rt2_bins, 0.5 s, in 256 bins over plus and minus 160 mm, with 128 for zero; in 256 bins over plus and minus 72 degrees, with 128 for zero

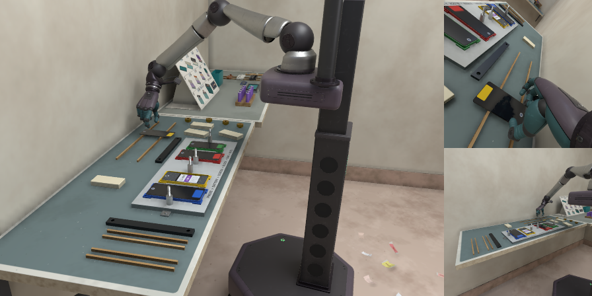R 618 38 43, -1 -1 -100, -8 100 -1, 37, tips 15 11 113, 15 82 114, 6 44 74, -10 40 65, -21 39 59. Base. Camera -148 1353 573, 31 -87 -39, -94 -34 1

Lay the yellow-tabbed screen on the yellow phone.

0 128 128 116 128 127 127 157 128 128 128 128 128 128 128 128 128 128 128 128 128 128 128 128 128 128
